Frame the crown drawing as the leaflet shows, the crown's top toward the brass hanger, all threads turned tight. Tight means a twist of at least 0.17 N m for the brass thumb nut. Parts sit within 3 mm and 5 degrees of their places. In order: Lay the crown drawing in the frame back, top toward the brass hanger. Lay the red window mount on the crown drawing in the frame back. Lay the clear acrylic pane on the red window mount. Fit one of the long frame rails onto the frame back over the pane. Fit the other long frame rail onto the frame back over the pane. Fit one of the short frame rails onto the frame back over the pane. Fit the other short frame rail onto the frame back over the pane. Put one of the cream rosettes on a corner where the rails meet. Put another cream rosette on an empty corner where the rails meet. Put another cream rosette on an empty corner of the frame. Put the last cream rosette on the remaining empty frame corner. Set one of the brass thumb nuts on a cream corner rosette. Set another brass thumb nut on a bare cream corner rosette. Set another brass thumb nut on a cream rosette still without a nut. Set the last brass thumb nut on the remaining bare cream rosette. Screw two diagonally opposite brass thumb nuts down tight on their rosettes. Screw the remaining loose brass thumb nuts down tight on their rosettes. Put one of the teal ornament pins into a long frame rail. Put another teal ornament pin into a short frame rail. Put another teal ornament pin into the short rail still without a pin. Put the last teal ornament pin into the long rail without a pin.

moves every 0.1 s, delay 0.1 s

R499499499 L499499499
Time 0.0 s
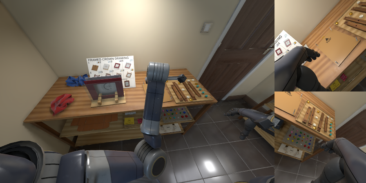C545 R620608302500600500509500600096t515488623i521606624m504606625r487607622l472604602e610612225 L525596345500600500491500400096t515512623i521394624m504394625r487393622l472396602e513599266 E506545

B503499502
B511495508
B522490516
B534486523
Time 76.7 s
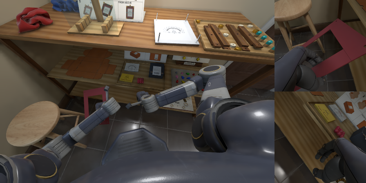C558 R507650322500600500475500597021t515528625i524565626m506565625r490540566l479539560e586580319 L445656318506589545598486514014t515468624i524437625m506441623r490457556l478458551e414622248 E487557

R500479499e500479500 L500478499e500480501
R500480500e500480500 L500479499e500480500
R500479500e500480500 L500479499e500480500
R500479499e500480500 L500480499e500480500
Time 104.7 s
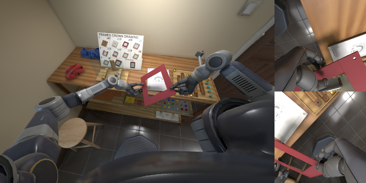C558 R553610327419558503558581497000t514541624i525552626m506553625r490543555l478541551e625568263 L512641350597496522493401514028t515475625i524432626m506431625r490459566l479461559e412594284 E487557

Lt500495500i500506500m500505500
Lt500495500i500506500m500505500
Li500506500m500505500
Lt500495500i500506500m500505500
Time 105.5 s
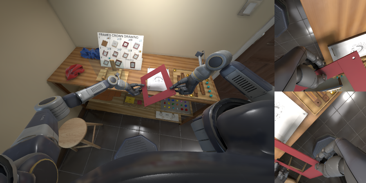C558 R553610327419558503558581497000t514541624i524552626m506553625r490543555l478541551e625568263 L512641350597496522493401514005t515464625i525445627m506444626r490459566l479461559e412594284 E487557

R499499499 Lt500497499i499503499m500503500
Lt500491498i499507498m500501499
Lt501486496i499508498m499502497r500500497l500500497
Lt501483495i498510497m499504497
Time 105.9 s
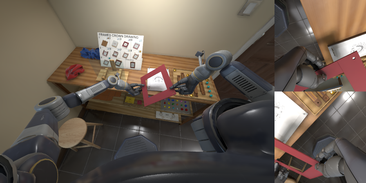C558 R553610327419558503558581497000t514541624i524553626m506553625r490543555l478541551e625568263 L512641350597496522493401514003t515464625i525446627m507447625r490459566l479461559e412594284 E487557

Lr500500497
Lt501485495i496511496r500500497l501499498
Ll501499498
Lr500500497l501499498
Li498510496r500500497l500500498
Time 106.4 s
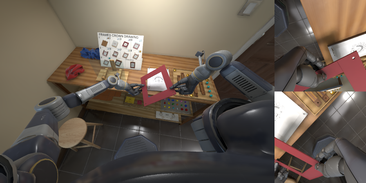C558 R553610327419558503558581497000t514541624i524553626m506553625r490543555l478541551e625567263 L512641350597496522492401514002t515463625i524446627m506447625r490459561l479460555e412594284 E487557

R499495499e500497502 L500495498e500495501
R499488499e500490502 L500488498r500499497l500500498e500488501
R499481499e500483502 L499480499e500481501
R499475498e500479502 L499475499e499477501
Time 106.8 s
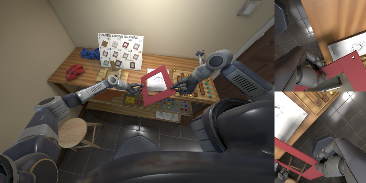C558 R553610327419558503558582497000t514541624i524553626m506553625r490543555l478541551e625567263 L512640350597495522492401514001t515463625i525447626m506447625r490459559l479460553e412593284 E487557

R499475498e500478502 L499475499i497509497r500499498l500499499e499477501
R499478499e500480502 L499479499e500479501
R499480499e500482502 L500481499e501480501
R499481499e500482501 L500481499e501480501
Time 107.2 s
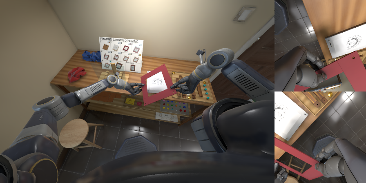C558 R553608327419558503558581497000t514541624i524553626m506553625r490543555l478541551e625566264 L512638350597496522492401514001t515463625i525447626m506447625r490458557l478459552e411592284 E487557

R499481499e500482501 L499482499e501481500
R499480499e500481501 L499481498e501480500
R499479498e500480501 L499480498e501479501
R499481498e500481501 L499481499e501480501
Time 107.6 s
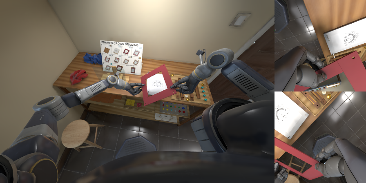C558 R553608327419558503558582497000t514541624i524553626m506553625r490543555l478541551e625567264 L512639350597496522492401514001t515463625i525446626m506447625r490458556l478458551e411593284 E487557

R499487499e500484501 L500487499e503484500
Ri494476487m499485491 Le503492500
hold
Li497510496m500502499r499499500l500500499
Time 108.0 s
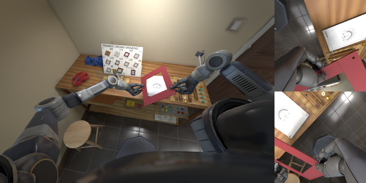C558 R553610327419558503558581497000t514541624i524553626m506553625r490543555l478541551e625568264 L512641350597496522492401514001t515463625i525446626m506447625r490458556l478458551e412594284 E487557

hold
L499498498
B501500500
B507497497
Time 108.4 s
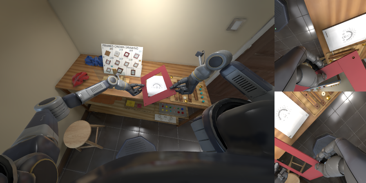C558 R553610327419558503558582497000t514541624i523553626m506553624r490543555l478541551e625568263 L512640350597496522492401514001t515463625i525447626m506447625r489457556l478458551e412594284 E487557

B517493493
B528489489
B538486486
B545482483
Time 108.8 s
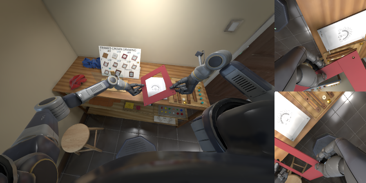C558 R553610328419558503558581498000t514541624i523553626m506553624r490543555l478541551e625568264 L512640351597495522492401513001t515463625i525447626m506447625r489457556l478458551e412594283 E487557

B549480481
B550480481
Lt500485495 B548482482
B542483483
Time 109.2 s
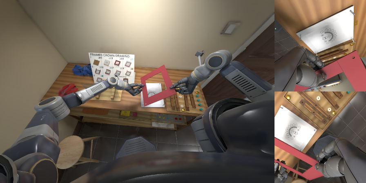C558 R553610327419558503558582497000t514541624i523553626m506553624r490543555l478541551e625567261 L512641350597496522492401514001t515463625i525447626m506447625r489457556l478458551e411594280 E487557

B535486486
B526490490
B515494494
hold
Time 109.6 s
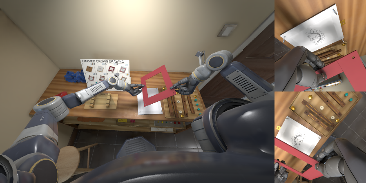C558 R553610326419558503558582497000t514541624i523553626m506553624r490543555l478541551e625567261 L512641349597496522492401514001t515463625i525447626m506447625r489457556l478458551e411594281 E487557

hold
hold
hold
hold
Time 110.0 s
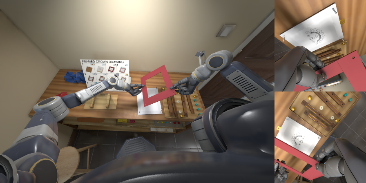C558 R553610327419558503558581498000t514541624i523553626m506553624r490543555l478541551e625568264 L512640350597495522492401513001t515463625i525447626m506447625r489457556l478458551e411594285 E487557

hold
L500500500
Rt504538479m499485492
hold
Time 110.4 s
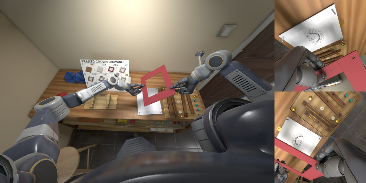C558 R553610327419558503558582497000t514541624i523553626m506553624r490543555l478541551e625567263 L512641350597496522492401514001t515463625i525447626m506447625r489457556l478458551e412594283 E487557

hold
R500510499t504535481i494477488m498487493 L497505500500500503500
R501523500t502529486i495481491m498490495 L495511502501501507500
R502535500501501499500t501524489i496483492m498492496 L493517502502501511500
